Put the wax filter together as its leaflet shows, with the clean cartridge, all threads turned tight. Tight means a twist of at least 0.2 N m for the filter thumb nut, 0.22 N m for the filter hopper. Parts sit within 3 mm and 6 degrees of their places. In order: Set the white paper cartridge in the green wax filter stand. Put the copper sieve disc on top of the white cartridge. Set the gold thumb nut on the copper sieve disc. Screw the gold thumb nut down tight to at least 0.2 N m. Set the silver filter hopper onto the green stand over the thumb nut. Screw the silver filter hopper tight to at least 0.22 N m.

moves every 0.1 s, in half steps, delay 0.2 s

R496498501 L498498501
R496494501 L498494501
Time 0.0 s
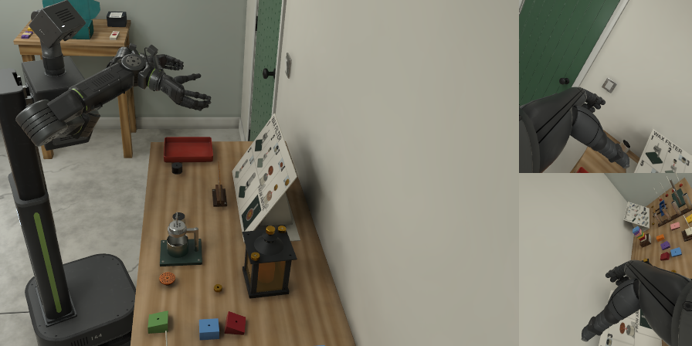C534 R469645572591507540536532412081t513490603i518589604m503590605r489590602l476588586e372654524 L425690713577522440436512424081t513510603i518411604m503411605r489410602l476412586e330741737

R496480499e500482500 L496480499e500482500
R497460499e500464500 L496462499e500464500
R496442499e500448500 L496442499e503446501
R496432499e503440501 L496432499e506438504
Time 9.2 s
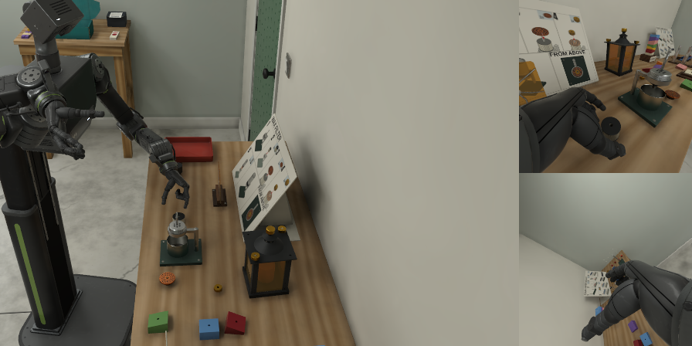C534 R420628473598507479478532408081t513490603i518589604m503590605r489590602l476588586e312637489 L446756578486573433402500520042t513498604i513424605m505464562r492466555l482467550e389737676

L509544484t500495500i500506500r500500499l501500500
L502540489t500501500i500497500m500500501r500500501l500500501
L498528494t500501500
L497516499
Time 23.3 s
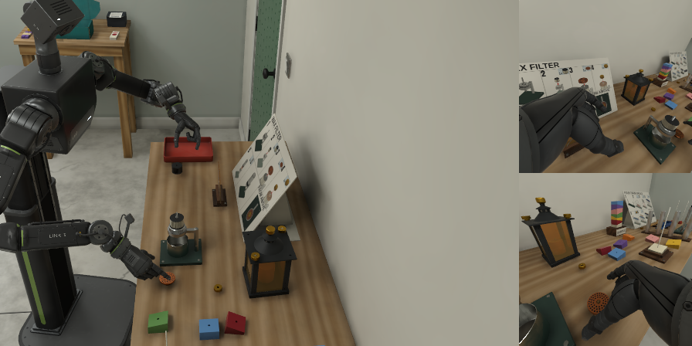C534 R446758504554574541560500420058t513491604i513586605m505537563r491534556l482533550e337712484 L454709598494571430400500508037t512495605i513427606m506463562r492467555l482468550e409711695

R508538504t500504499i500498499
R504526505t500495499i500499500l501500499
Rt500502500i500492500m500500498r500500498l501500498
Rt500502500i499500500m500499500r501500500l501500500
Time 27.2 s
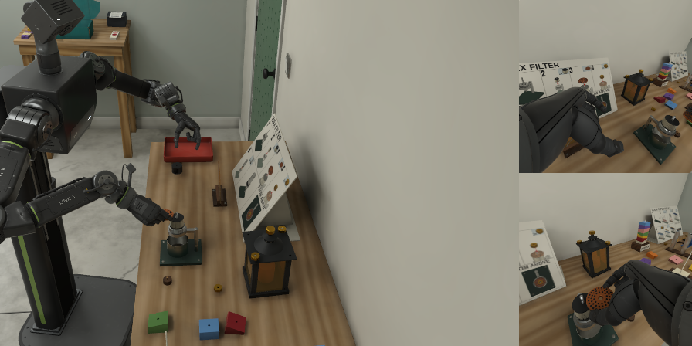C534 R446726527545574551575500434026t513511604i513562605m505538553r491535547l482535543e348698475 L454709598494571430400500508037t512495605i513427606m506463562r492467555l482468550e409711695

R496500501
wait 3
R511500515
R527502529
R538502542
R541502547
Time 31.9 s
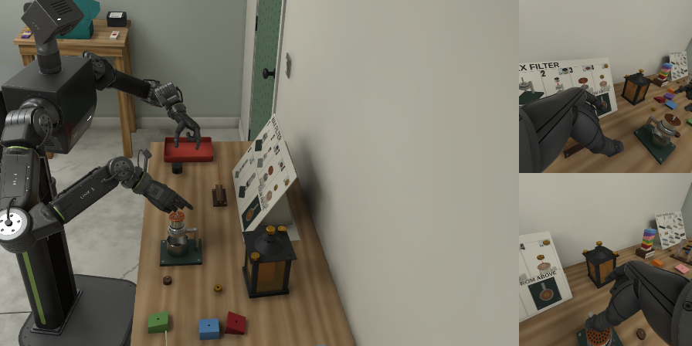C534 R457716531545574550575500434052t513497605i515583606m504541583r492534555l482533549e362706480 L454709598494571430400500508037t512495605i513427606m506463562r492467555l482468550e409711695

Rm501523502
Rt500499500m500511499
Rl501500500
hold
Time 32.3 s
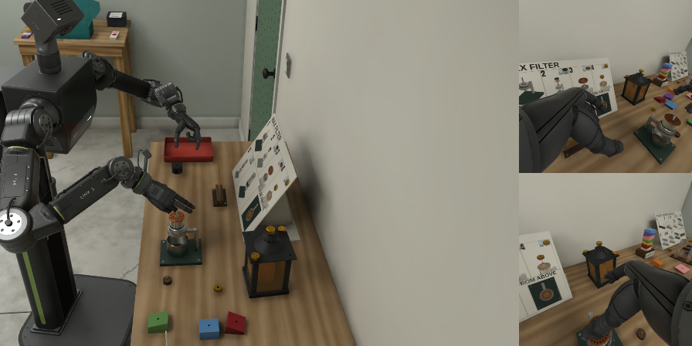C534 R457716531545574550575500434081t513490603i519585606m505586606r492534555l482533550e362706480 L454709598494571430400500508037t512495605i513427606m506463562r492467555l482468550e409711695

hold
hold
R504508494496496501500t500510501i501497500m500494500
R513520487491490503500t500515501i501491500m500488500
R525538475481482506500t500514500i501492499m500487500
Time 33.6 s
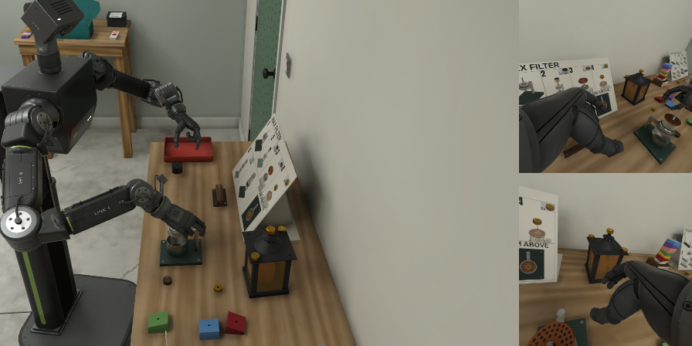C534 R468733520524590537590493458044t513513604i520569605m505569605r492534555l482533550e367704480 L454709598494571430400500508037t512495605i513427606m506463562r492467555l482468550e409711695

R541562461468468511500i500499500
R542564462468470511500
R544564462468470511500
R544564462468470511500
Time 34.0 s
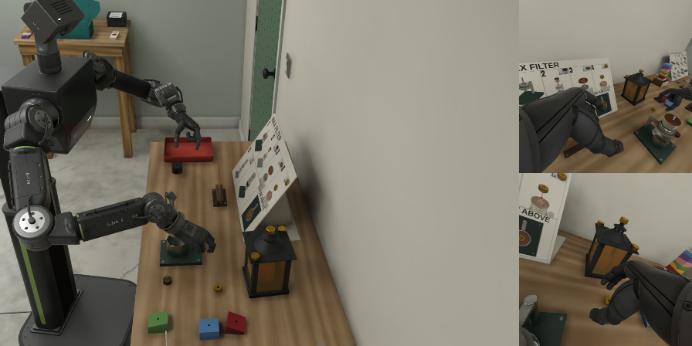C534 R474744513512596524597494476043t513512604i520567605m505568605r492534556l482533550e374706482 L454709598494571430400500508037t512495605i513427606m506463562r492467555l482468550e409711695

R542562462468470511500
R536554469472472510500
R528542476477478506500
R516524486484486503500
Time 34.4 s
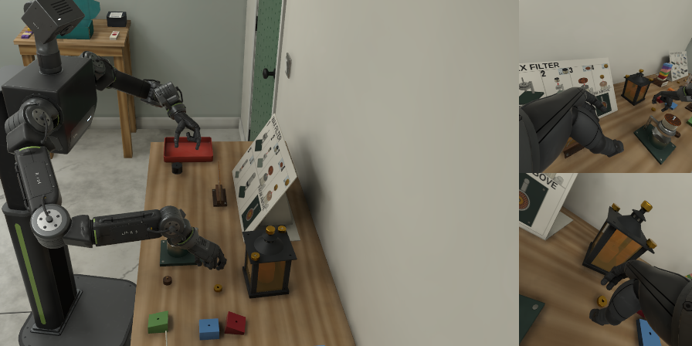C534 R481753506504599510600497491043t513512604i520567605m505567605r492534556l482533550e382707487 L454709598494571430400500508037t512495605i513427606m506463562r492467555l482468550e409711695

R506510492
hold
hold
hold
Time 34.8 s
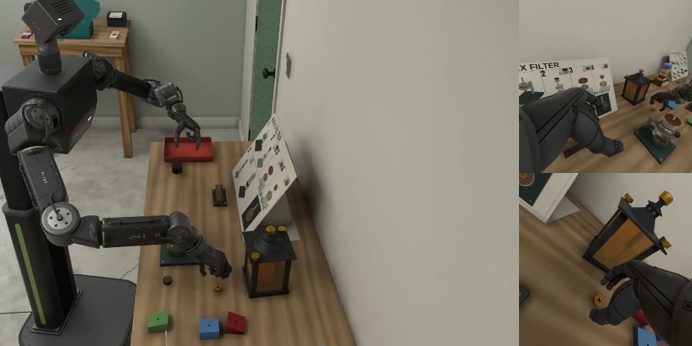C534 R484759503500600500600500501043t513512604i520567605m505567605r492534556l482533550e387708490 L454709598494571430400500508037t512495605i513427606m506463562r492467555l482468550e409711695

hold
R509512490i500499500m500498500
R520526478t500507500i500496500m500497500r500500499l500500499
R521536476t500502500i500498500m500498500
R517538482t500505500i500498500m500498500
R508538491t501514497i499492499m500492498r500500498l500500499
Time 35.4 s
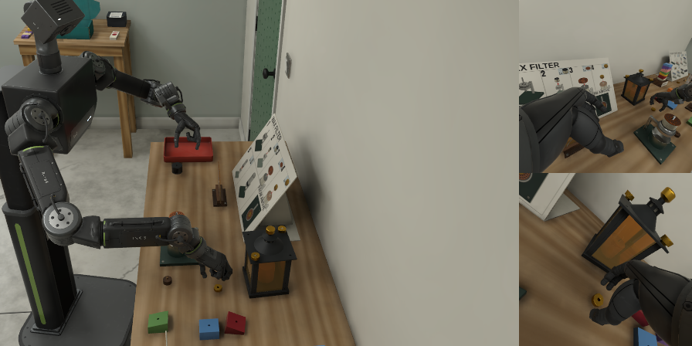C534 R485761501500600500600500501040t513513604i520566605m505566605r492534556l482533550e388708491 L454709598494571430400500508037t512495605i513427606m506463562r492467555l482468550e409711696

R501536497t500503500i500498500m500498500r500500501l500500501
R498526501t499496500r500500501
Rt499492501
hold
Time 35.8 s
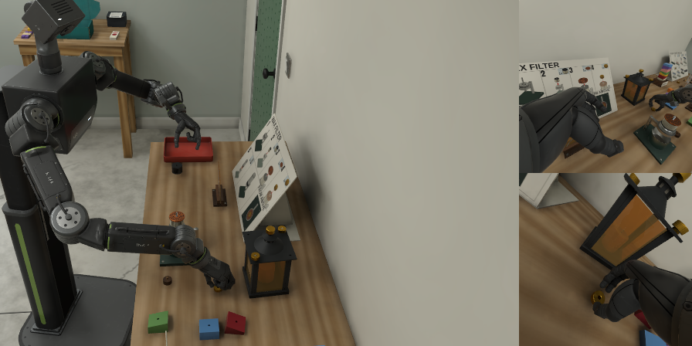C534 R488767499500600500600500501024t514523603i519560605m505560604r492534554l482533549e391710494 L454709598494571430400500508037t512495605i513427606m506463562r492467555l482468550e409711695

hold
hold
Rt500503500i500497500m500498500
Rt500509500i500492500m500492500
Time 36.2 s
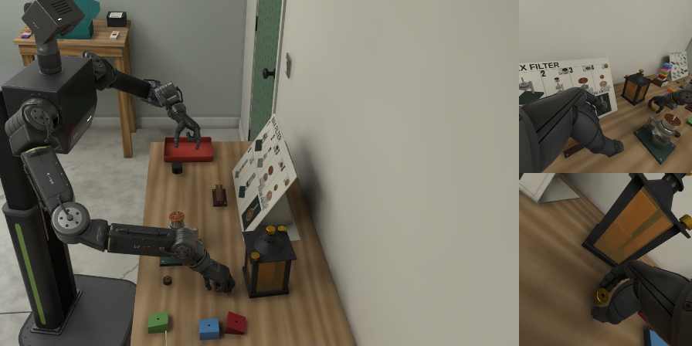C534 R488769499500600500600500501034t512516604i520563605m505563605r492534556l482533550e391711495 L454709598494571430400500508037t512495605i513427606m506463562r492467555l482468550e409711696

Rt500504500i500496500m500496500
Rt501508499i500497499m500497499r500500499l501500499
Rt500501500i500498500m500498500r500500499l501500500
Rt500503500i500496500m500496500r500500499
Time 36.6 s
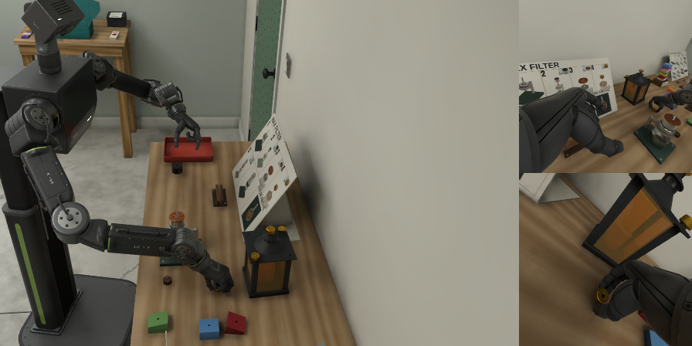C534 R488769499500600500600500501023t512522604i520557605m505557605r492534556l482533550e391711495 L454709598494571430400500508037t512495605i513427606m506463562r492467555l482468550e409711696

Rt500497501i500501501r500500501
Rt500499500i500499500
Rt501511497i499495498m500497498r500500499l500500499
Rt502519494i499490497m500493497r500500497l500500498
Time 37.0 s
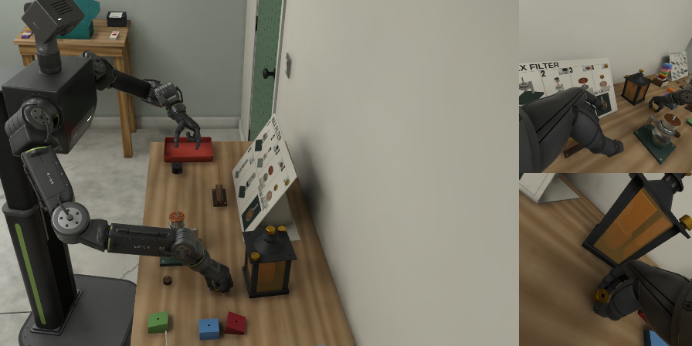C534 R488769499500600500600500501021t513522605i520556606m505554605r492534555l482533550e391711495 L454709598494571430400500508037t512495605i513427606m506463562r492467555l482468550e409711696

R498496501t501516496i499492498m500494498
R498486501t502516495i499491498m500493498r500500498l501500498
R496470501i498490497m500493497r500500498l501500498
R494450506500498500500t502518494i498488496m500491496r500500498
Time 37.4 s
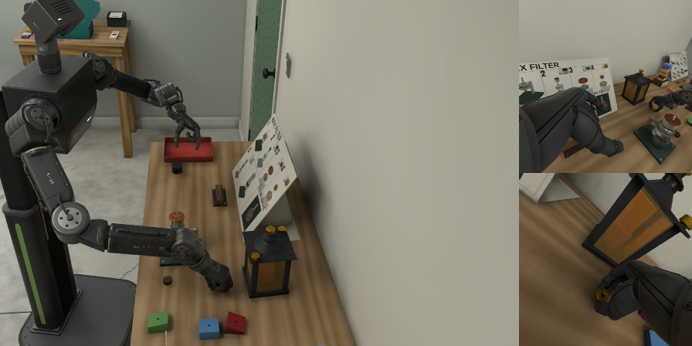C534 R488769499500600500600500501017t513525604i520555605m505554605r492534553l482533548e391711495 L454709598494571430400500508037t512495605i513427606m506463562r492467555l482468550e409711696

R486436513500494500500r500500498l500500498
R469424527502482499500t502519494r500500498l500500498
R450420545502468499500t502521492i498488496m499491496r500500498
R435418556501458502500t503524491i498487496m499490496r500500498l500500498e459462453
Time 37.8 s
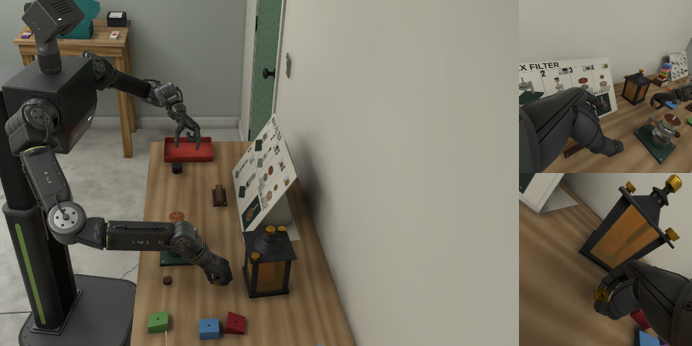C534 R487762500500600500600500503016t513525604i520555605m505553604r492534551l483533546e390709492 L454709598494571430400500508037t512495605i513427606m506463562r492467555l482468550e409711696

R426418563501454502500t503525490i498486496m500489496r500501498l500501498
R423418566501452502500
R422420569501452502500i498485495
R424420568501450502500m499489495r500501499l500501499
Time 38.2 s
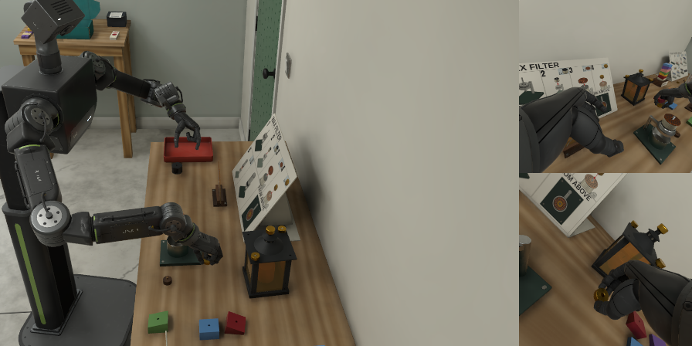C534 R478749508501600500597500524016t513525604i520555605m505553605r492534548l482533544e383704485 L454709598494571430400500508037t512495605i513427606m506463562r492467555l482468550e409711696

R422420569503450501500
R424420568503450501500
R425422566503452501500
R435432558501458502500t503524490i498486495r499501499
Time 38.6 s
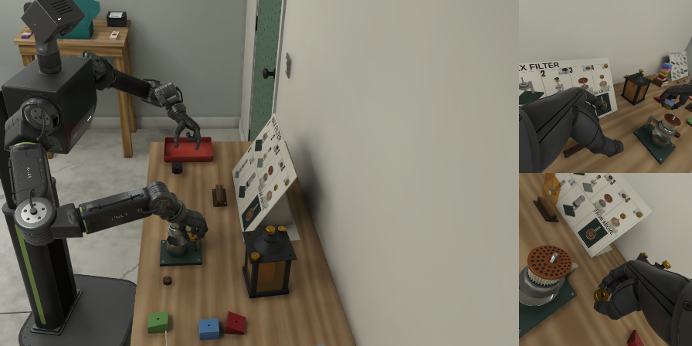C534 R467738518501600499589500545016t513525604i520555606m505552605r492535547l482535543e377698480 L454709598494571430400500508037t512495605i513427606m506463562r492467555l482468550e409711696

R447446548501466502500
R466464531
hold
hold
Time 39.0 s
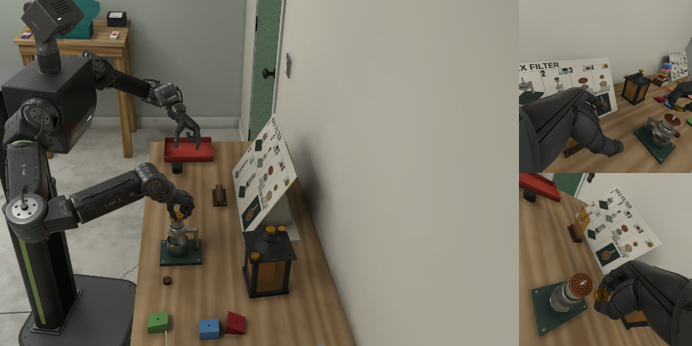C534 R456726528501600500575500566015t513526604i519555606m505552605r491536547l482535543e375693477 L454709598494571430400500508037t512495605i513427606m506463562r492467555l482468550e409711696

R496496501501498502500
R496498501
hold
R497500510503500501500
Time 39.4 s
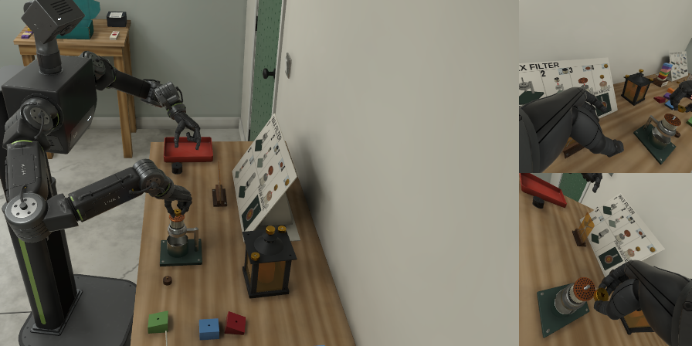C534 R455725529500600500573500568015t513526604i519555606m505552605r491536547l482535542e375693477 L454709598494571430400500508037t512495605i513427606m506463562r492467555l482468550e409711695

R494500519
R491502530504500501500
R489502535504500501500
R490504533504500501500
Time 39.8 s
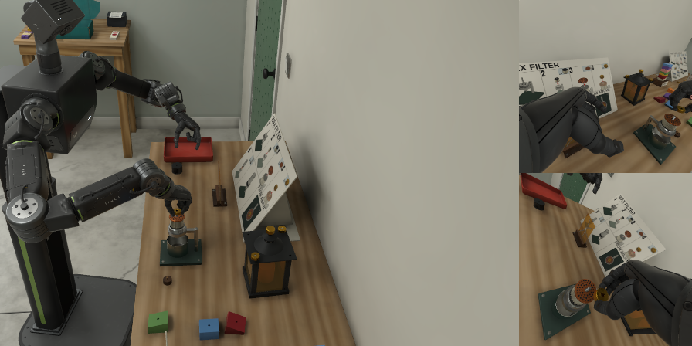C534 R455725530499600501573500568015t513526604i519555606m505552605r491536547l482535542e375693477 L454709598494571430400500508037t512495605i513427606m506463562r492467555l482468550e409711695

R493506522504500501500
R495508510
R497508503
R498508501
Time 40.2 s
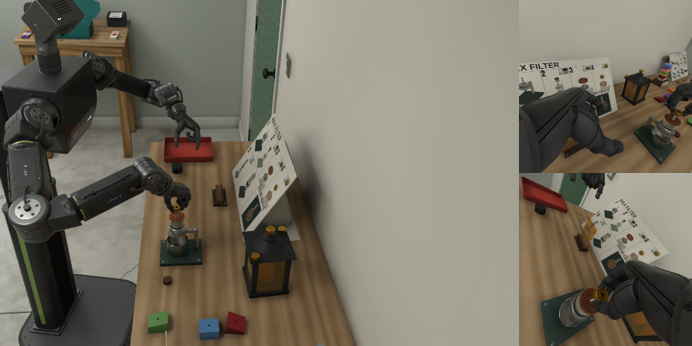C534 R454726535499600503573498568015t513526604i519555606m505552605r491536547l482535542e376694478 L454709598494571430400500508037t512495605i513427606m506463562r492467555l482468550e409711695

R498508501
R498508501
R498508501
R498510501
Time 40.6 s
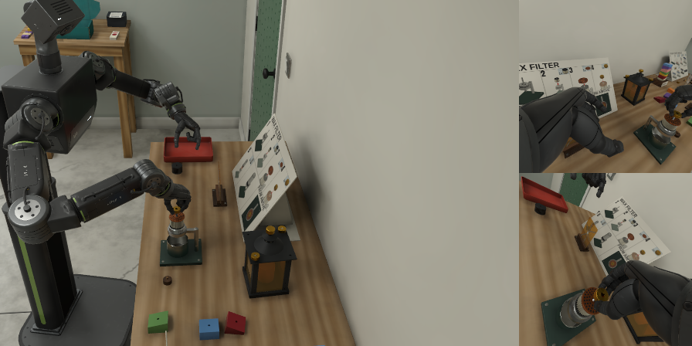C534 R454727535499600504573498568015t513526604i519555606m505552605r491536547l482535542e376695478 L454709598494571430400500508037t512495605i513427606m506463562r492467555l482468550e409711695

R498512501
R496510501
R497506503
hold
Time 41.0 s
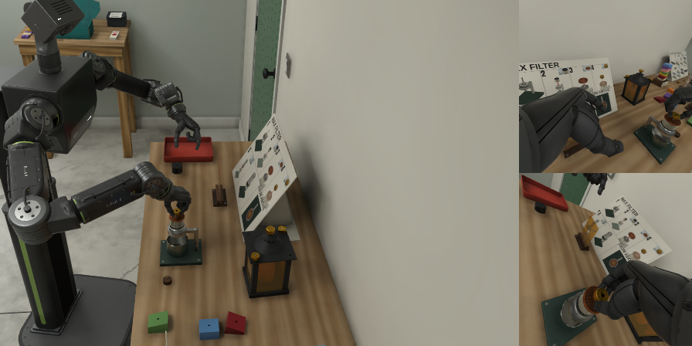C534 R454729535499600504573498568015t513526604i519555606m505552605r491536547l482535542e375695478 L454709598494571430400500508037t512495605i513427606m506463562r492467555l482468550e409711695

hold
R499498503500514500500
R496498501500532500500
R496500501500558500500
R496500501498580501500
